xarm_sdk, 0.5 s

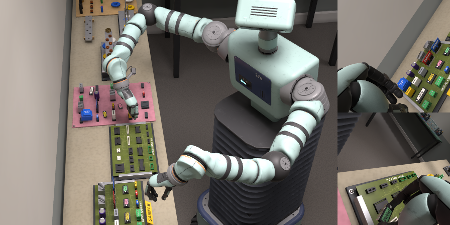R 460 -288 872, -1 0 -100, 10 100 0, 15, tips 13 20 104, 13 59 105, 6 37 53. L 680 200 1025, 0 0 -100, -71 70 0, 10, tips 13 -28 105, 18 -51 105, 4 -51 106. Base. Camera 1195 930 2160, -45 -59 -67, -80 60 0
right.set_servo_cartesian([459.8, -288.1, 872.2, -179.8, -0.7, 174.3])
right.set_gripper_position(161)
right.move_thumb(12.9, 20.0, 104.4)
right.move_index(12.8, 58.5, 105.1)
right.move_middle(5.5, 37.2, 53.0)
left.set_servo_cartesian([680.5, 199.6, 1024.6, 179.9, 0.1, -134.7])
left.set_gripper_position(107)
left.move_thumb(12.8, -28.0, 104.7)
left.move_index(17.8, -50.6, 105.2)
left.move_middle(3.6, -51.0, 105.5)
base.move(0.0, 0.0, 0.0)

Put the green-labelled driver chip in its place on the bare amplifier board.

right.set_servo_cartesian([463.2, -247.6, 846.0, -180.4, -0.1, 150.6])
right.set_gripper_position(6)
right.move_thumb(14.5, 35.3, 100.6)
right.move_index(14.4, 44.4, 101.4)
right.move_middle(5.5, 37.3, 53.0)
left.set_servo_cartesian([680.4, 199.6, 1024.6, 179.9, 0.1, -134.7])
left.set_gripper_position(106)
left.move_index(17.7, -50.9, 105.8)
left.move_middle(3.6, -51.1, 105.6)
